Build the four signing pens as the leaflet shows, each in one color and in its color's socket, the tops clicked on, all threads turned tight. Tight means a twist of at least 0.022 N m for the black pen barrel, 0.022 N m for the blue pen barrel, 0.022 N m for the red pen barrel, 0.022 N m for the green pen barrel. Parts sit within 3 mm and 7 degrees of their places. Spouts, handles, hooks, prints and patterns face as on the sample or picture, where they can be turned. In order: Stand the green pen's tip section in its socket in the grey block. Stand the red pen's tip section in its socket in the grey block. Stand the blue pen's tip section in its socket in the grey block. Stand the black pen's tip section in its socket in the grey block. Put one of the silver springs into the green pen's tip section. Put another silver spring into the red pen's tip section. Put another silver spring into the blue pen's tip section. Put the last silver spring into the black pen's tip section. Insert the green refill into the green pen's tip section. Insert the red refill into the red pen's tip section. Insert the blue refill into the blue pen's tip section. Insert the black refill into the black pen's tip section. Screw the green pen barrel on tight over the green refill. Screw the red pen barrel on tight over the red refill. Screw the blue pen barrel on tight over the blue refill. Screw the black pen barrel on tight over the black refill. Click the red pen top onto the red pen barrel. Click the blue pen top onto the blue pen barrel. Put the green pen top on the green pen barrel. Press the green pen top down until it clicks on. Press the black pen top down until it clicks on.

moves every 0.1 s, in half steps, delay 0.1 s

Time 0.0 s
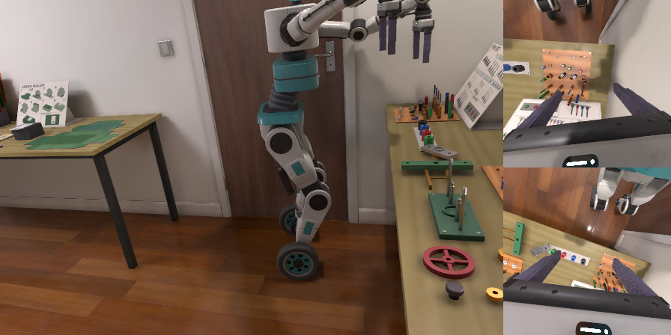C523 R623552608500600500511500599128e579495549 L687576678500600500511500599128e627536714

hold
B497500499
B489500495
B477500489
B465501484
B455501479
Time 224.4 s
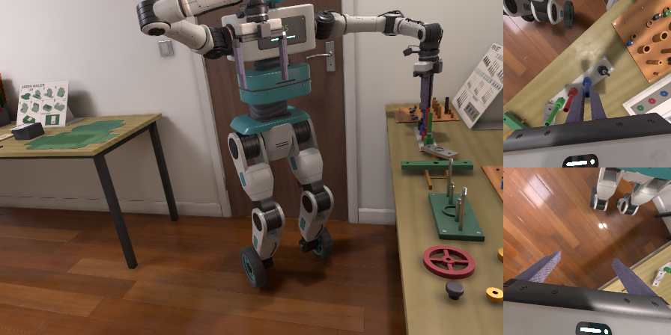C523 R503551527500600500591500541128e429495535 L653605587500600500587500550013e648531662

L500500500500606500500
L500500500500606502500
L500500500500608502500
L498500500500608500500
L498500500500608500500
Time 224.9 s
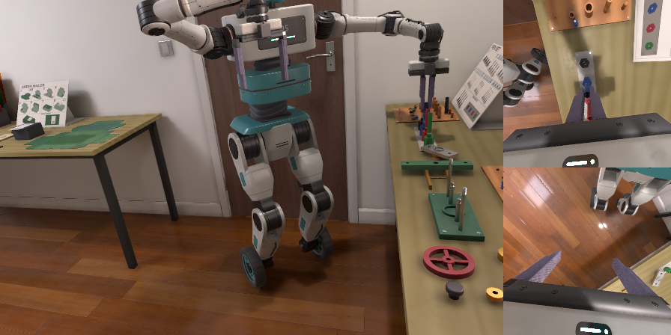C523 R503551527500600500591500541128e429495535 L653605587500600500592500462013e648531662

L498500500500608502500e500494502
L498500500500608502500
L498500500500608502500
L498502500500608502500
L498502500500608502500
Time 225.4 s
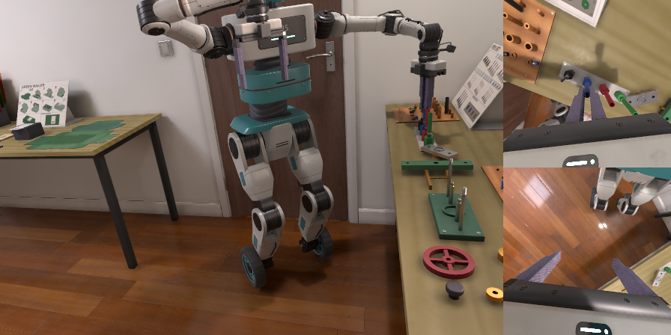C523 R503552527500600500591500541128e429495535 L653605587501600500506500400013e648531662

L498500500500608502500
L498500500500608502500
L500500500500608502500
L500500500500596502500
L500500500500558502500
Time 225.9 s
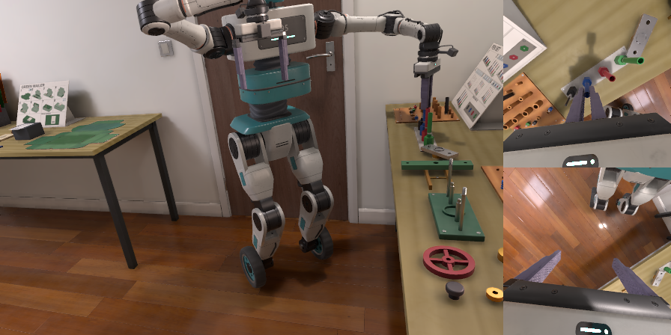C523 R503552527500600500591500541128e429495535 L653605587501600500424500435013e648531662

hold
L498500500500502500500
hold
hold
hold
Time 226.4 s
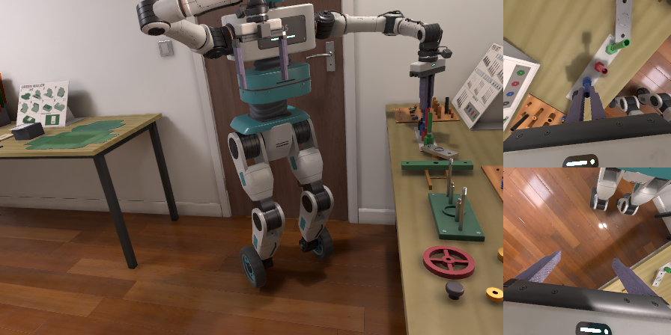C523 R503551527500600500591500541128e429495535 L653605587501600500410501457013e648531662

L500500500500500502510
L500500500500500502506
hold
hold
hold
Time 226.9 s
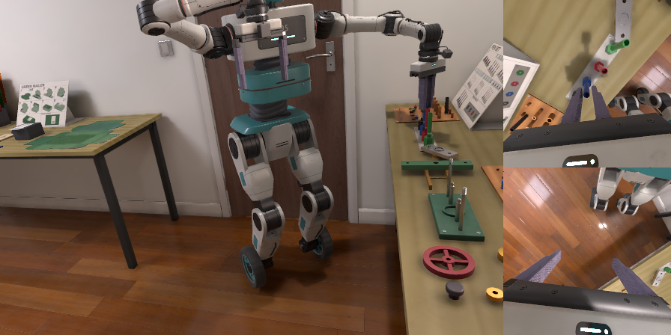C523 R503551527500600500591500541128e429495535 L653605587500600500410500456019e648531662

hold
L500500500500486500500e502492498
L500500500500446500500
L500498500500408498500
L500500500500394500500
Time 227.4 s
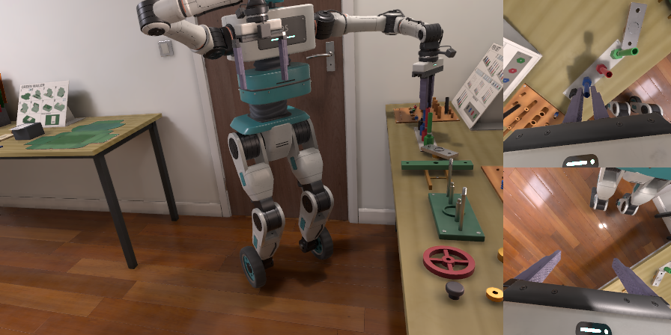C523 R503551527500600500591500541128e429495535 L653605587500600500432500426019e648530662

L500500500500390500500
L500502500500390500500
L500500500500390500500
L500500500500390500500
L500500502502390500500
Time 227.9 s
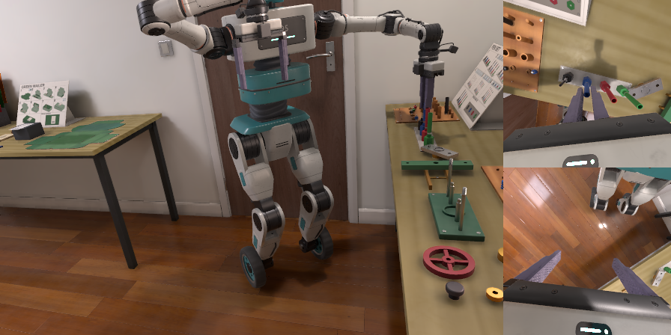C523 R503551527500600500591500541128e429495535 L653605587500600500519500402019e648531662

L500500500502390500500
L500500500500390500500
L500500500500390500500e500494502
L500500500500390500500
L500500500500392500500
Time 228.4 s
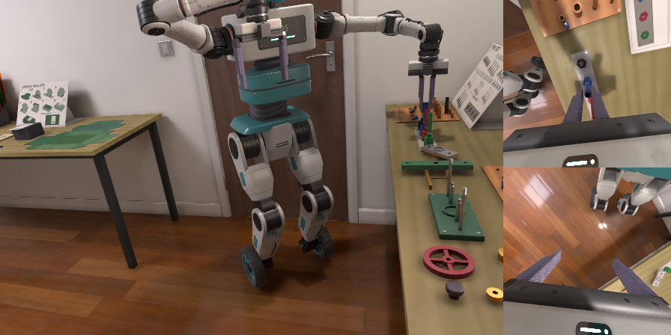C523 R503551527500600500591500541128e429495535 L653605587500600500594500467019e648531662

L500500500502392500500
L500500500502390500500
L500500500500390500500
L500500500500390500500
L500500500500390500500
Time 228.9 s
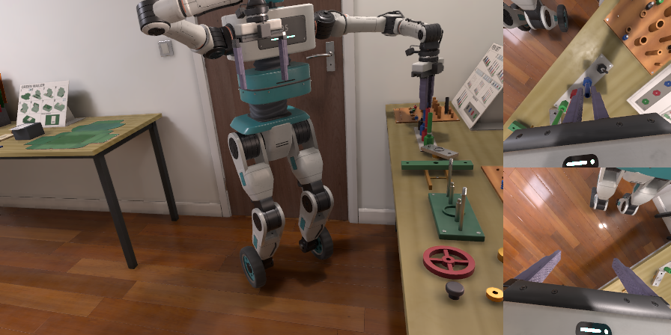C523 R503552527500600500591500541128e429495535 L653605587500600500577500564019e648531662

L500500500500390500500
L500500500500390500500e500496502
L500500500500390500500
L500500500500390500500
L500500500500392500500
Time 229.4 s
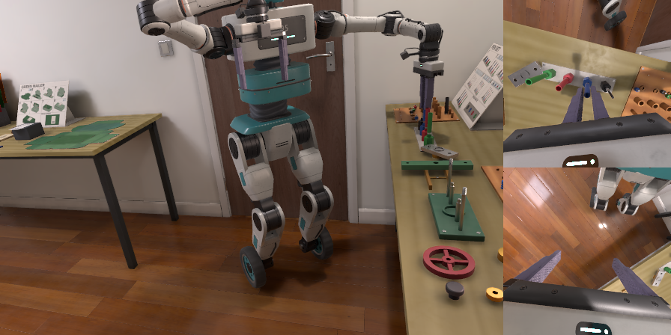C523 R503551527500600500591500541128e429495535 L653605587500600500474500596019e648531662

L500500500500392500500
L500500500502390500500
L500500500502404500500
L500500500500446500500
L500500500500482500500
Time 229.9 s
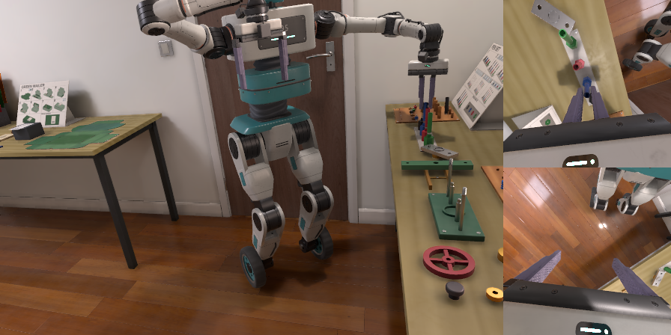C523 R503551527500600500591500541128e429495535 L653605587500600500410500544019e648532662

hold
hold
L500500500498502500491
hold
L500500500500500500500
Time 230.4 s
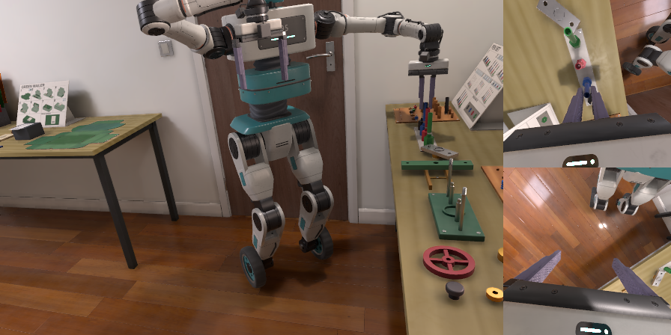C523 R503551527500600500591500541128e429495535 L653605587500600500410500543013e648532662

hold
L500500500500514500500
L500500500500554500500e502492498
L500500500500592500500
L500500500500608500500
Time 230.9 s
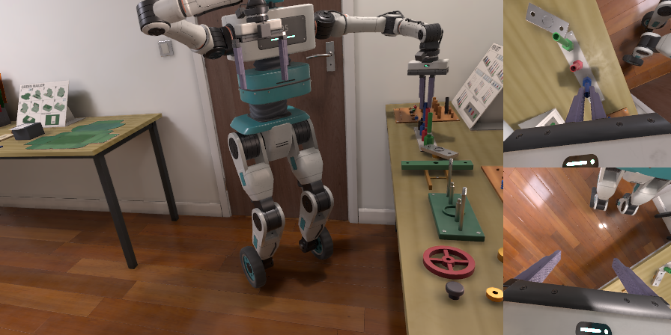C523 R503552527500600500591500541128e429495535 L653605587500600500425500566014e648531662

L500500500500610500500
L500500500500610500500
L500500500500610500500
L500500500500610500500
L500500500500610500500
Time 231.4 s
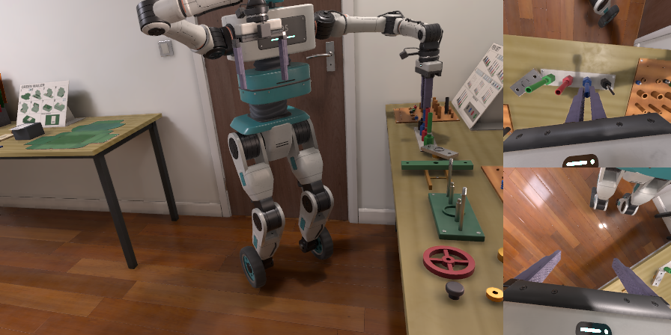C523 R503551527500600500591500541128e429495535 L653605587500600500529500596014e648531662

L500500500500610500500
L500500500500610502500
L500500500500610502500
L498500500500610500500e500494502
L498500500498610500500
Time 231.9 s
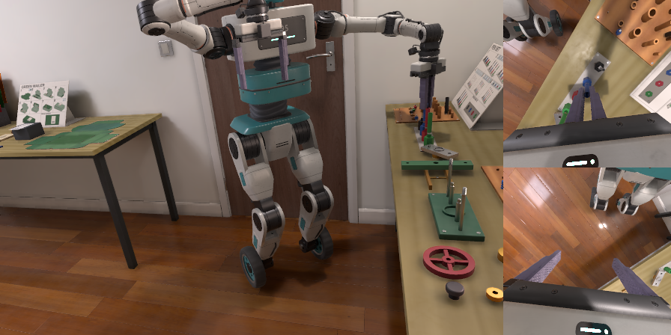C523 R503551527500600500591500541128e429495535 L653605587500600500594500534014e648532662

L500500500500608502500
L500500500500608502500
L498500500500610500500
L498500500500610500500
L498500500500610502500
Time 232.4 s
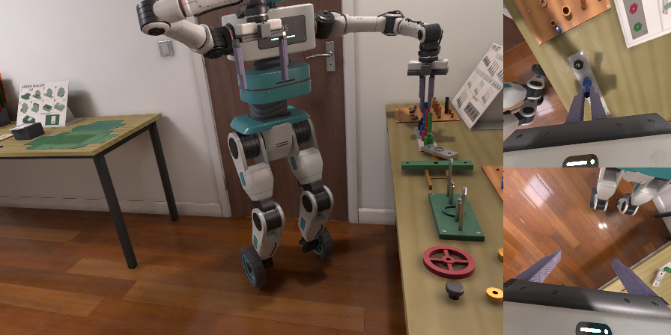C523 R503552527500600500591500541128e429495535 L653605587501600500570500429014e648531662

L500502500500610502500
L498502500500610502500
L498500500500610502500e502492498
L498500500500610502500
L500500500500610502500
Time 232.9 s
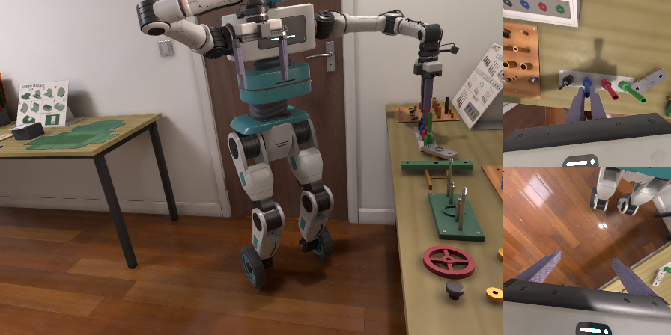C523 R503552527500600500591500541128e429495535 L653605587500600500474500403014e648530662

L500500500500610502500
L498500500500610502500
L498500500500596500500
L498500500500554500500
L500500500500518502500
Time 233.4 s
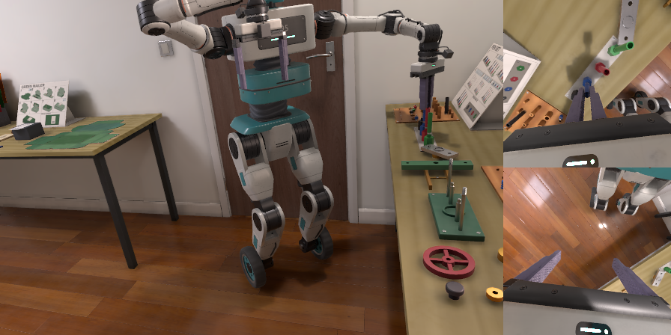C523 R503551527500600500591500541128e429495535 L653605587501600500410501456014e648530662

hold
hold
L500500500500498500510
L500500500500498500505
hold
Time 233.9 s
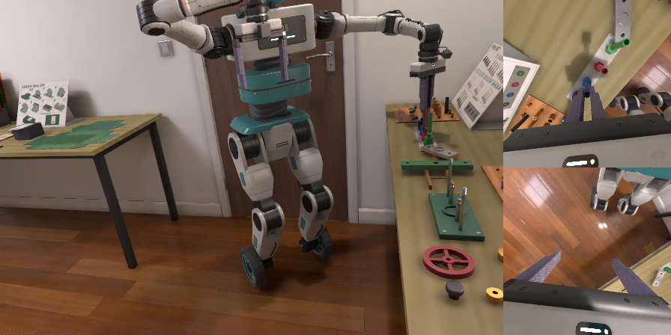C523 R503551527500600500591500541128e429495535 L653605587500600500410501457024e648530662

hold
L500500500
hold
L500500500500488500500
L500500500500446500500
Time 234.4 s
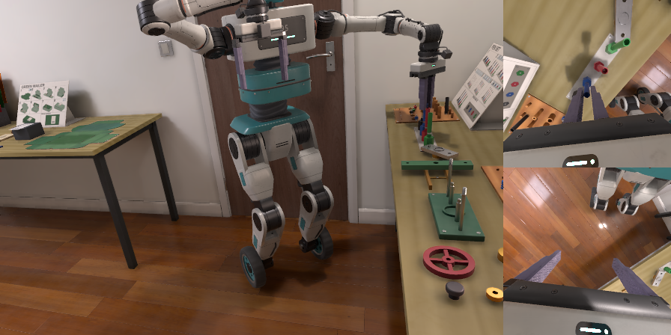C523 R503551527500600500591500541128e429495535 L653605587500600500410500456019e648530662

L500500500500406500500
L500500500500392500500
L500500500500390500500
L500500500500390500500
L500500500500390500500e500496502
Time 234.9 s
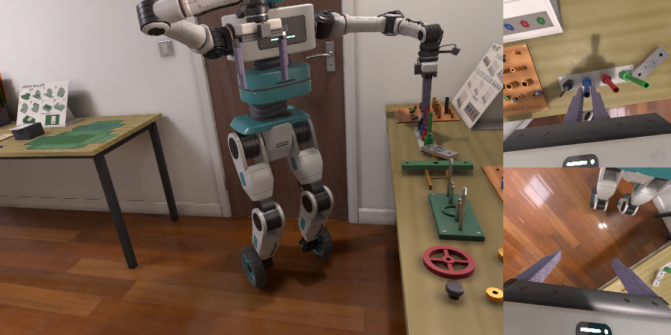C523 R503551527500600500591500541128e429495535 L653605587500600500477500403019e648531662

L500500502500390500500
L500500500500390500500
L500500500502390500500
L500500500502390500500
L500500500500390500500
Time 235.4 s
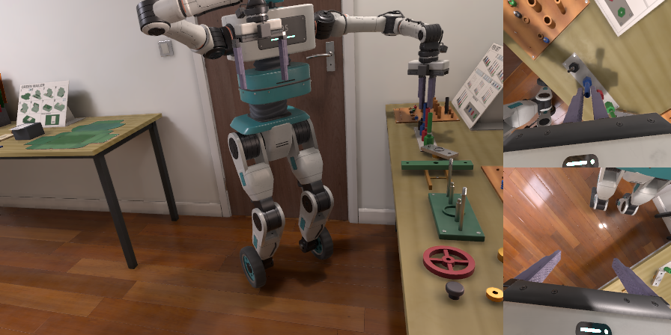C523 R503551527500600500591500541128e429495535 L653605587500600500579500439019e648531662

L500500500500390500500
L500500500500390500500e500496502
L500500500500390500500
L500500500502390500500
L500500500502390500500
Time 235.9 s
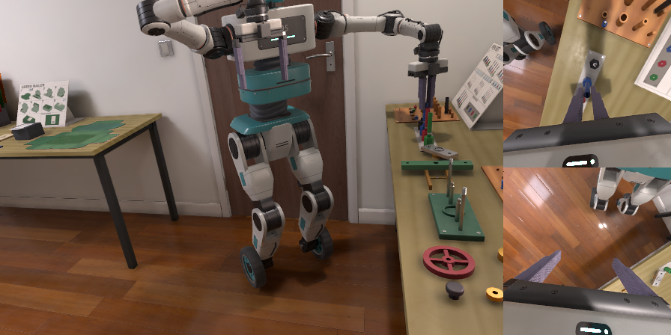C523 R503551527500600500591500541128e429495535 L653605587500600500593500538019e648531662

L500500500500390500500
L500500500500390500500
L500500500500390500500
L500500500500390500500
L500500500500390500500e500496502
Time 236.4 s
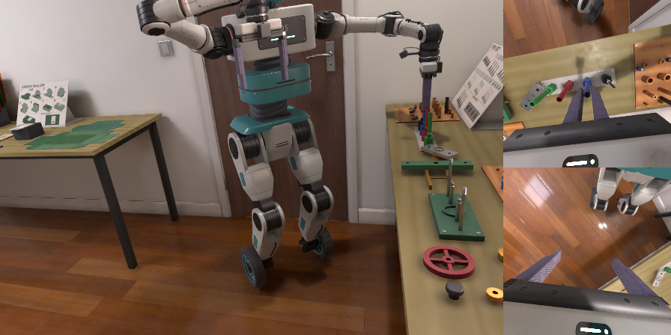C523 R503551527500600500591500541128e429495535 L653605587500600500514500599019e648532662

L500500500500390500500
L500500500500390500500
L500500500500390500500
L500500500500390500500
L500500500500404500500
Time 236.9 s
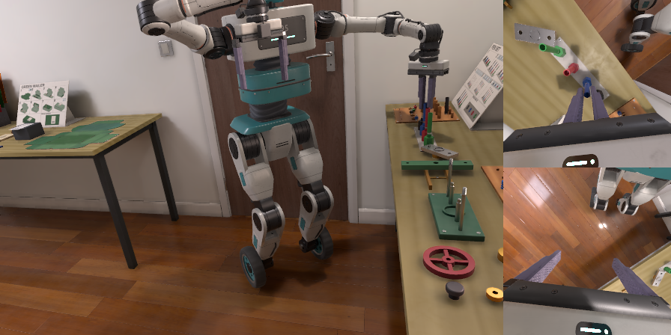C523 R503551527500600500591500541128e429495535 L653605587500600500422500562019e648532662

L500500500500446500500
hold
L500500500500498500500
hold
hold
L500500500500500500492
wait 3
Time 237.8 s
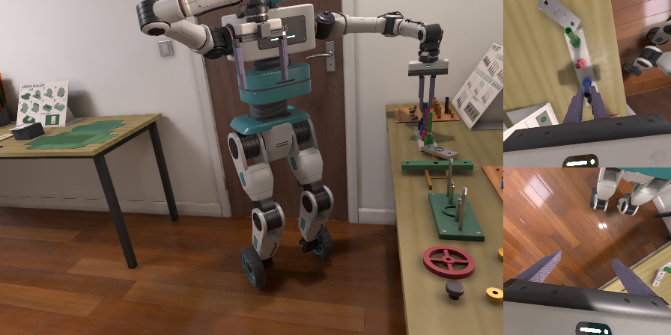C523 R503551527500600500591500541128e429495535 L653605587500600500409500542019e648532662

hold
hold
L500500500500514500500
L500500500500556500500
L500500500500594500500e502492498
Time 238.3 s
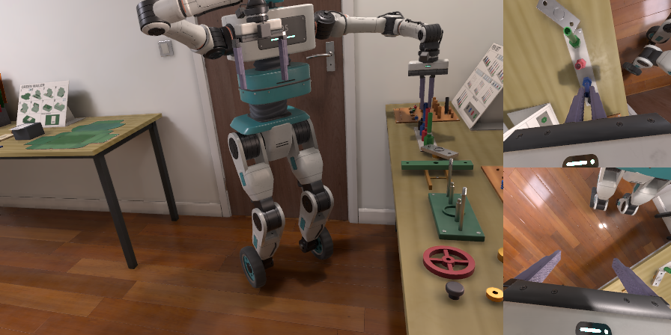C523 R503551527500600500591500541128e429495535 L653605587500600500411500545014e648532662

L500500500500608500500
L500500500500608500500
L500500500500610500500
L500500500500610500500
L500500500500610500500
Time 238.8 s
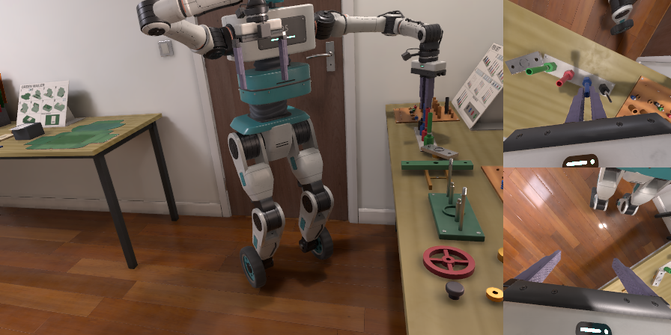C523 R503551527500600500591500541128e429495535 L653605587500600500487500599014e648531662

L500500500500610500500
L500500500500610500500
L500500500500610500500
L498500500500610500500
L498500500500610500500
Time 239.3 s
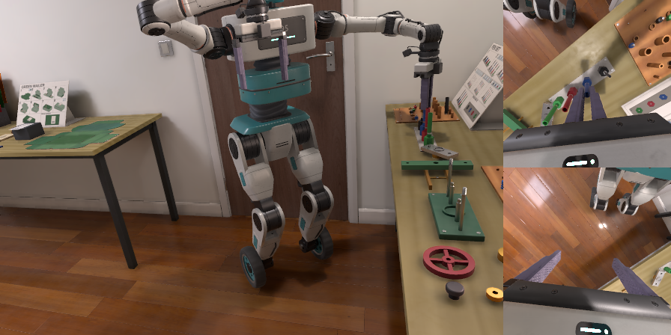C523 R503551527500600500591500541128e429495535 L653605587500600500579500562014e648531662

L500500500500610502500e501494496
L500500500500610502500
L500500500500610500500
L498502500500610500500
L498500500500610500500
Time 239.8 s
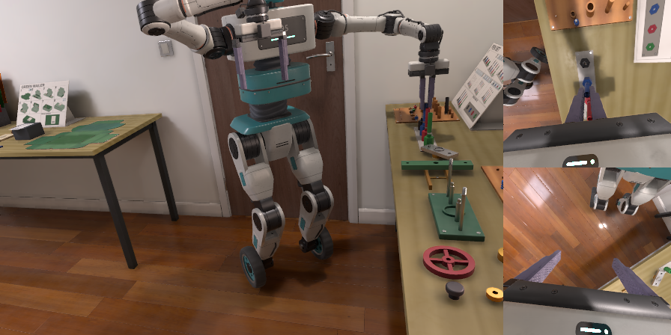C523 R503551527500600500591500541128e429495535 L653605587500600500589500454014e648531662

L500500500500610502500
L500500500500610502500
L498500500500610502500
L498500500500610500500
L500500500500610500500
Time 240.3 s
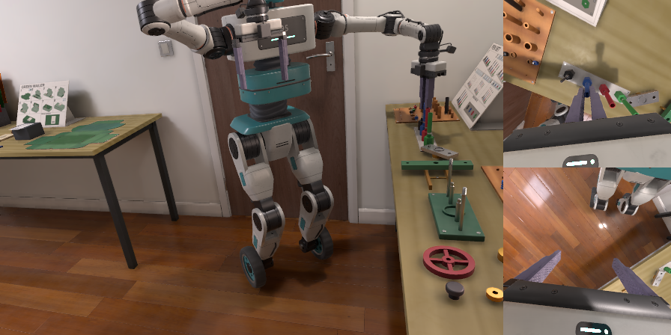C523 R503552527500600500591500541128e429495535 L653606587500600500515500401014e648531662

L500500500500610502500e502492498
L500500500500610502500
L500500500500610502500
L500500500500596500500
L500500500500554500500
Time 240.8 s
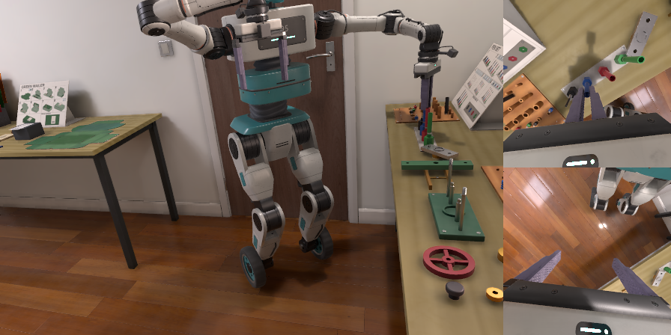C523 R503551527500600500591500541128e429495535 L653606587500600500423500437014e648530662

hold
L500500500500502502500
hold
hold
L498500500500500500510
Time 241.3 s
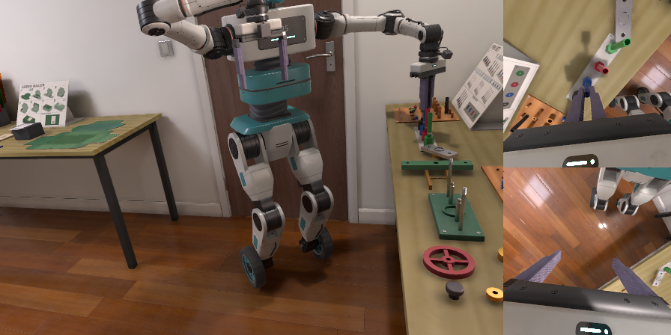C523 R503551527500600500591500541128e429495535 L653606587500600500410500457014e648530662

L498500500500500500505
hold
hold
hold
hold
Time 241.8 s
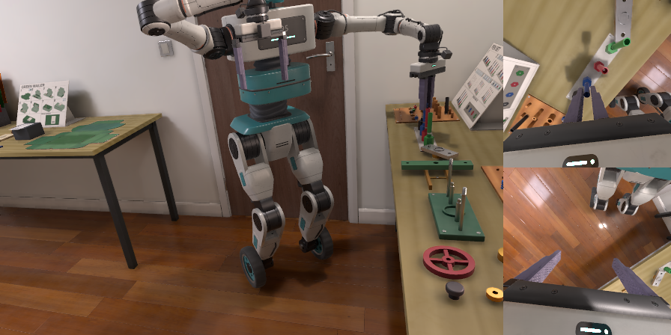C523 R503551527500600500591500541128e429495535 L653606587500600500410500457019e648530662

L500500500500486500500
L500500500500444500500
L500500500500408500500
L502500500500392500500
L500500500500390500500
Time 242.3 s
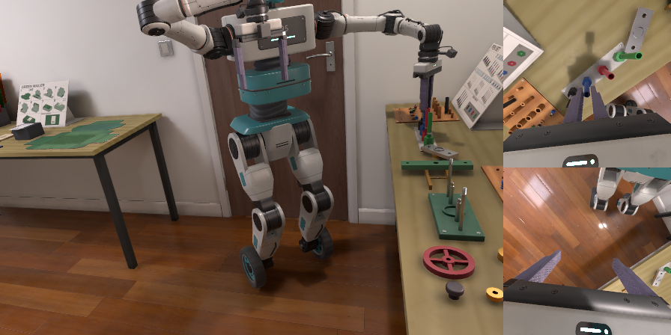C523 R503551527500600500591500541128e429495535 L653606587500600500440500420019e648531662

L500500500500390500500
L500500500500390498500
L500500500502390500500
L500500500500390500500
L500500500500390500500e500494502
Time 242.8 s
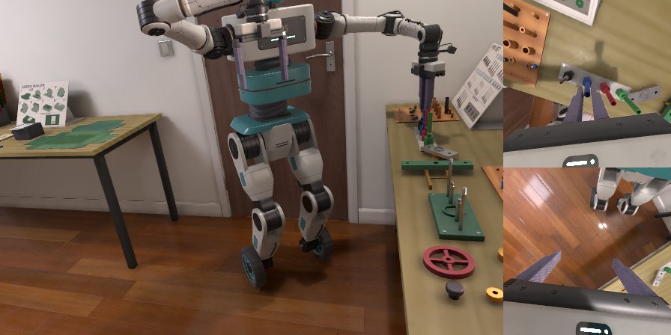C523 R503551527500600500591500541128e429495535 L653606587500600500529500404019e648531662

L500500500500390500500
L502500500500390500500
L500502500502390500500
L500500500502390500500
L500500500500390500500
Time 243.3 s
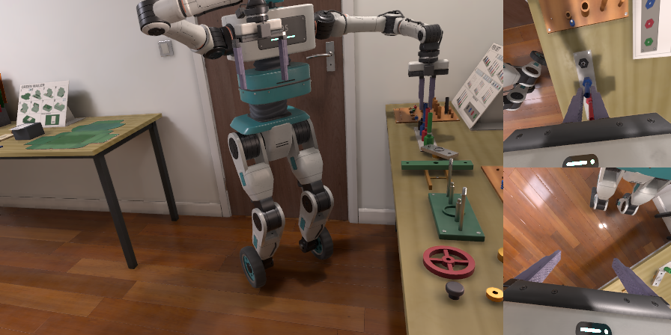C523 R503552527500600500591500541128e429495535 L653606587500600500599500487019e648531662

L500500500500390500500
L500500500500390500500
L500500500500390500500
L500500500500390500500e500496502
L500500502500390500500
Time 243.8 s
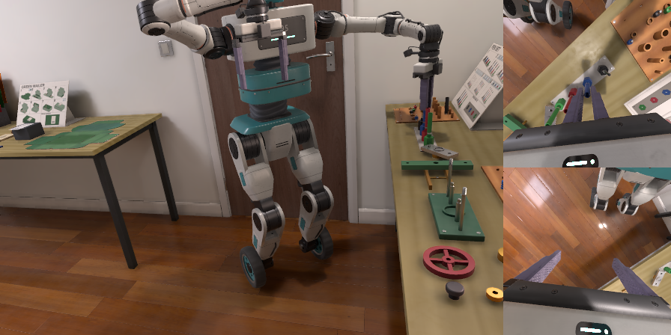C523 R503552527500600500591500541128e429495535 L653606587500600500569500572019e648532662

L500498500500390500500
L500500500500390500500
L500500500500390500500
L500500500500390500500
L500500500500390500500
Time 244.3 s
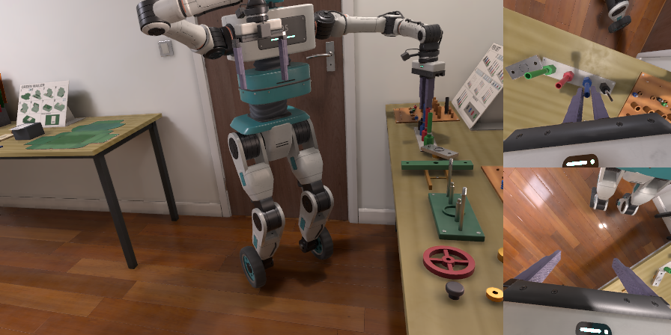C523 R503551527500600500591500541128e429495535 L653606587500600500463500593019e648532662

L500500500500390500500e501496496
L500500500500404500500
L500500500500444500500
hold
hold
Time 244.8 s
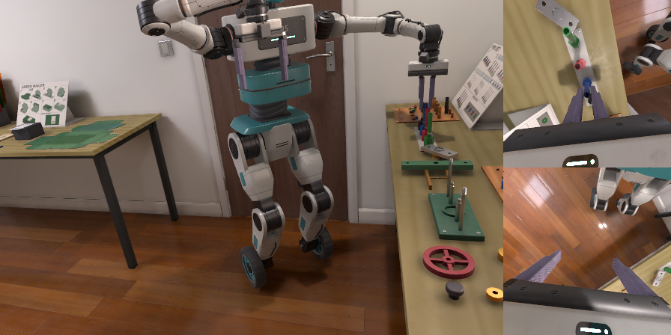C523 R503551527500600500591500541128e429495535 L653606587500600500409500541019e648531662

L500500500500502500492
hold
hold
hold
hold
hold
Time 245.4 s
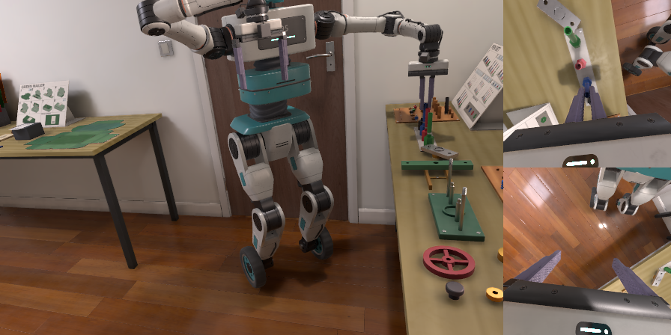C523 R503551527500600500591500541128e429495535 L653606587500600500409500542014e648531662

L500500500500500500497
L500500500500532500497
L500500500500576500497
L500500500500600500497
L500500500500606500497
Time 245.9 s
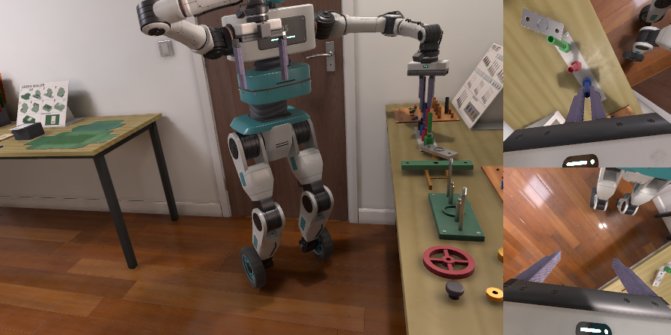C523 R503551527500600500591500541128e429495535 L653606587500600500430500572014e648532662

L500500500500606500506
L500500500500606500500
L500500500500608500500
L500500500500608500500
L500500500500608500500e501494496
